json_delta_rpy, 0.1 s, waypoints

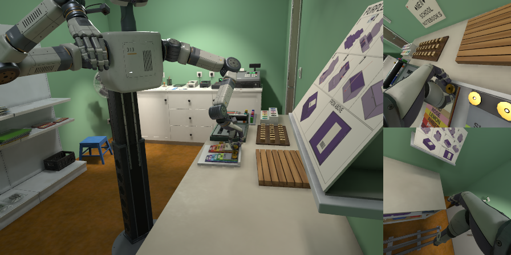R 456 -326 524, 0 0 -100, 100 0 0, 96, tips 15 -12 123, 21 106 124, 4 106 125, -13 107 122, -28 104 102. L 389 372 57, 0 -1 -100, -12 -99 1, 30, tips 15 -24 124, 23 -69 125, 6 -69 125, -10 -40 66, -22 -39 59. Base. Camera 1233 -605 559, -74 60 -29, 64 77 -5

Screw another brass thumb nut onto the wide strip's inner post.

{"right": {"position": {"x": 0.1, "y": 0.1, "z": 0.3}, "rotation": {"roll": 0.1, "pitch": 0.0, "yaw": 0.0}}, "left": {"position": {"x": 2.3, "y": -0.7, "z": -2.9}, "rotation": {"roll": 0.5, "pitch": -0.2, "yaw": 27.5}, "grip": 0.30, "thumb": {"thumb_x": 0.7, "thumb_y": -0.1, "thumb_z": -0.4}, "index": {"index_x": 1.0, "index_y": 0.2, "index_z": 0.0}, "middle": {"middle_x": 0.0, "middle_y": 0.2, "middle_z": -0.2}, "little": {"little_x": 0.2, "little_y": 0.0, "little_z": -0.2}}, "base": {"forward": -0.1, "left": 0.1, "turn_left": 0.0}}
